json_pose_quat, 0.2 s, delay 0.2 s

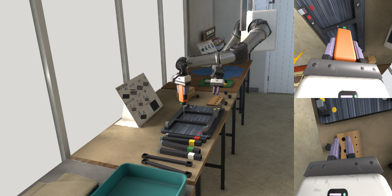R 316 137 96, 22 58 -79, 94 -34 1, 16. L 560 515 238, -1 -1 -100, 67 -74 0, 42. Base. Camera 565 2135 754, 13 -94 -32, -99 -11 -8
{"right": {"position": [0.316, 0.137, 0.096], "rotation": [0.185, -0.774, -0.542, -0.270], "gripper": 0.016}, "left": {"position": [0.560, 0.515, 0.238], "rotation": [0.001, 0.933, 0.360, -0.004], "gripper": 0.042}, "base": [0.000, 0.000, 0.000]}

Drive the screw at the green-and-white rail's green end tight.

{"left": {"position": [0.642, 0.526, 0.242], "rotation": [0.002, 0.937, 0.349, -0.001], "gripper": 0.032}}
